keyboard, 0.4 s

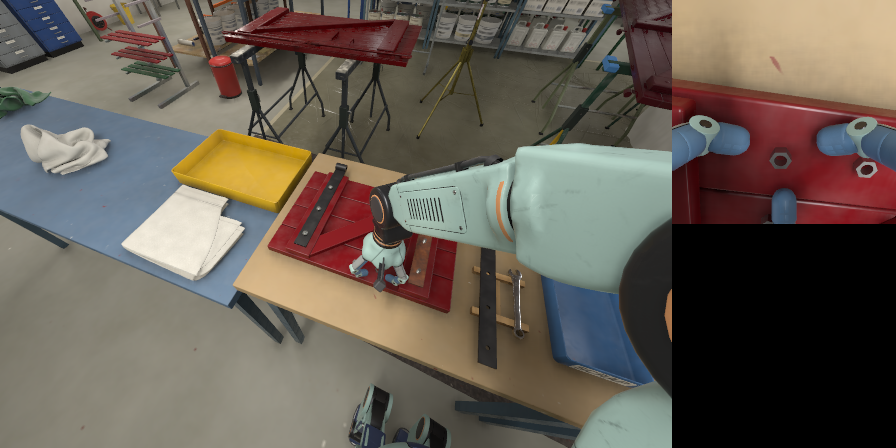R 104 557 258, 0 100 -1, -73 1 68, 51, tips 0 -34 136, 29 16 136, -29 17 135. Base. Camera 582, 0 81 58, 100 0 0

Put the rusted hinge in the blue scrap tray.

> r2 z14 thumb 0 0 -3 index 1 1 1 middle -2 1 2
